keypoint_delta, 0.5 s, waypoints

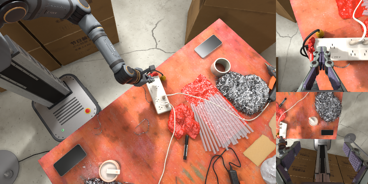R -183 445 -153, 0 100 0, -77 0 -63, 106. L 57 937 329, 54 82 19, 34 -1 -94, 0. Camera 1012, -1 96 27, 100 1 0

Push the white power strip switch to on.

R500500500 L501514500502499496499499504
